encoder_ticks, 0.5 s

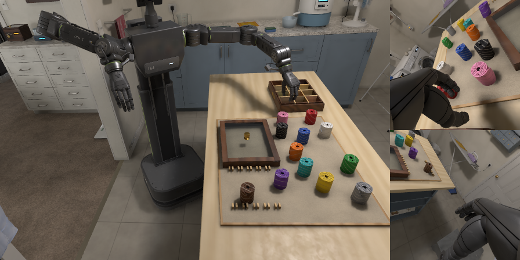R joints -23 128 28 118 91 -49 55, 503 -265 270, 0 0 -100, 100 0 0, 81, tips 13 -10 103, 18 89 104, 3 90 105, -11 90 102, -24 88 86. L joints 78 72 -82 81 79 -50 10, 580 462 114, -1 2 -100, -100 3 1, 38, tips 12 -14 105, 20 -65 106, 5 -64 105, -9 -34 55, -18 -33 50. Torso joints 732. Base. Camera 1374 -367 723, -75 31 -59, 43 90 -7
1791,3508,2365,3387,3081,1490,2678,81,13,-10,103,18,89,104,3,90,105,-11,90,102,-24,88,86,2938,2863,1115,2974,2952,1474,2167,38,12,-14,105,20,-65,106,5,-64,105,-9,-34,55,-18,-33,50,732,0,0,2048

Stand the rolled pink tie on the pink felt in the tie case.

1792,3507,2365,3389,3080,1490,2680,81,13,-10,103,18,89,104,3,90,105,-11,90,102,-24,88,86,2951,2701,1080,2913,2776,1442,2469,58,13,-4,105,20,-74,106,5,-75,105,-9,-33,56,-18,-32,51,733,0,0,2048
